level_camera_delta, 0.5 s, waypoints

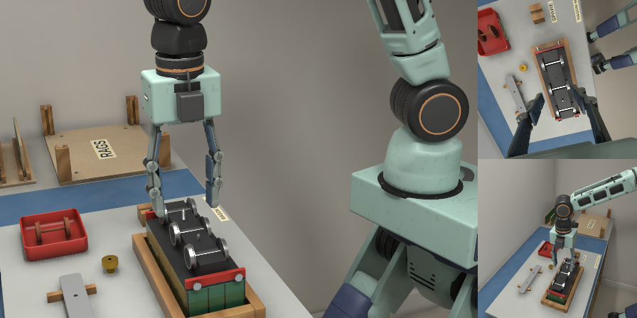R -78 402 858, 0 100 0, 93 0 36, 66. Base. Camera 568, 0 37 93, 100 0 0

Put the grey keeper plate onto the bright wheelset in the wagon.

R411488469500500500482 B500500500
